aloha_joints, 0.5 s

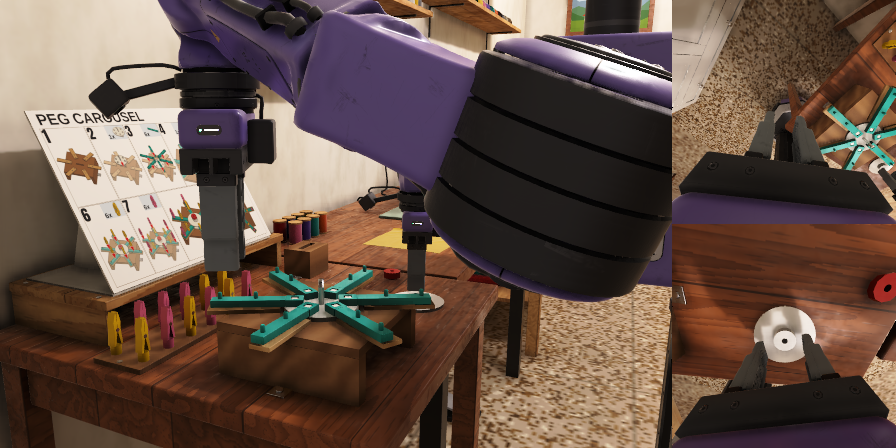R joints 49 54 113 139 -72 -123 -75, 320 -148 45, 0 0 -100, 26 -97 0, 50. L joints 137 96 63 129 47 138 8, 353 376 218, 0 0 -100, 41 -91 0, 28. Torso joints 675. Base. Camera 69 793 346, 38 -90 -21, -92 -39 -1
[2.385, 1.670, 1.101, 2.250, 0.819, 2.404, 0.135, 0.29, 0.860, 0.951, 1.964, 2.420, -1.250, -2.139, -1.306, 0.53, 0.675, 0.000, 0.000, 0.000]

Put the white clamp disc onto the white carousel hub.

[2.384, 1.670, 1.099, 2.251, 0.819, 2.402, 0.136, 0.29, 0.794, 0.947, 1.977, 2.401, -1.317, -2.119, -1.349, 0.53, 0.676, 0.000, 0.000, 0.000]
